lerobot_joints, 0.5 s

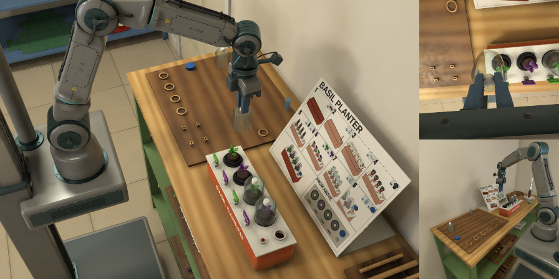R joints 8 17 -12 93 4 70 -21, 526 -145 266, 0 0 -100, 1 -100 0, 14. Torso joints 523. Base. Camera 112 -1039 1174, 23 65 -73, 94 -35 -1
{"j1.pos": 7.7, "j2.pos": 17.3, "j3.pos": -12.1, "j4.pos": 93.4, "j5.pos": 3.9, "j6.pos": 69.8, "j7.pos": -21.3, "grip.pos": 13, "t1.pos": 523.4, "forward.pos": 0.0, "left.pos": 0.0, "turn_left.pos": 0.0}

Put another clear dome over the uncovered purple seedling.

{"j1.pos": 17.7, "j2.pos": 19.6, "j3.pos": -15.2, "j4.pos": 94.6, "j5.pos": 5.4, "j6.pos": 66.5, "j7.pos": -34.8, "grip.pos": 9, "t1.pos": 523.4, "forward.pos": 0.0, "left.pos": 0.0, "turn_left.pos": 0.0}
